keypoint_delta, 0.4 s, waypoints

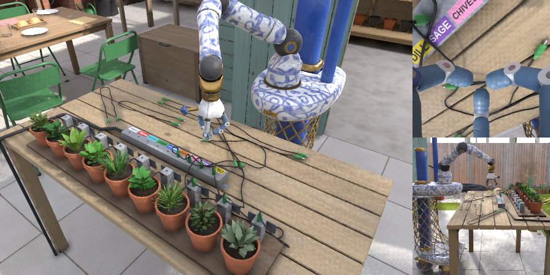R 9 627 883, -1 100 0, 28 0 96, 15, tips 0 -18 129, 12 7 128, -12 7 128. Base. Camera 736, -1 58 81, 100 1 0

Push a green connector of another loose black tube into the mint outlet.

R530511504474499507528499494t500497503i506503505m494503505 B500500500
